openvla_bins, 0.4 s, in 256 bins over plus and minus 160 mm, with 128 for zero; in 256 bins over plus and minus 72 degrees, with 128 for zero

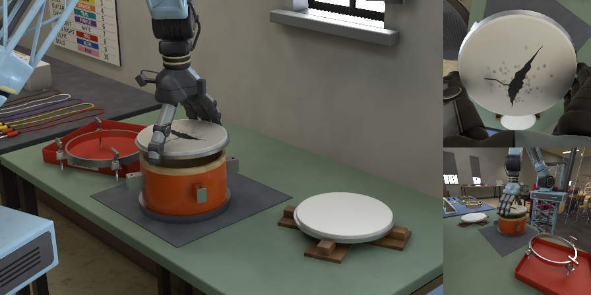R -88 -12 1642, 4 92 39, 45 -37 81, 152, tips 0 -115 161, 30 112 164, 0 116 162, -30 112 163. Camera 1555, -3 -93 -37

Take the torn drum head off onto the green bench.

142 125 134 128 124 126 255 128 127 128 128 128 128 128 127 129 128 128 128
